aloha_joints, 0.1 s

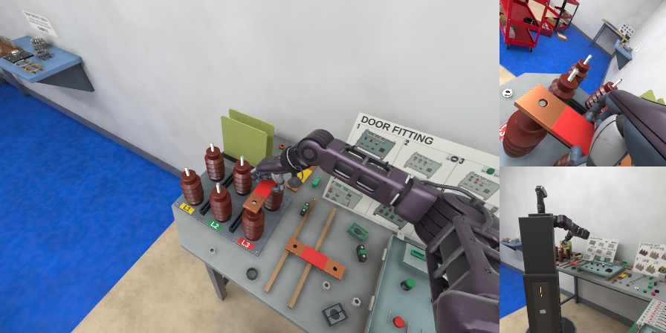R joints 49 45 -60 94 74 -56 -9, 511 -117 169, -9 6 -99, 65 76 -1, 22, tips 13 15 91, 14 62 92, 5 37 53, -9 36 47, -17 32 45. Torso joints 807. Base. Head -9 49. Camera 129 -14 705, 65 -10 -75, -15 -99 0
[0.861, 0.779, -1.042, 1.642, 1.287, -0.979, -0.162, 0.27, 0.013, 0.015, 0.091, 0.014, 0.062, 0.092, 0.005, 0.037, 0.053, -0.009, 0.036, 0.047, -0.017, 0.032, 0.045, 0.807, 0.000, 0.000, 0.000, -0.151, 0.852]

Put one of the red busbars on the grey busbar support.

[0.863, 0.780, -1.041, 1.645, 1.288, -0.981, -0.160, 0.08, 0.015, 0.031, 0.086, 0.016, 0.047, 0.085, 0.005, 0.037, 0.053, -0.009, 0.036, 0.047, -0.017, 0.033, 0.045, 0.807, 0.000, 0.000, 0.000, -0.151, 0.852]
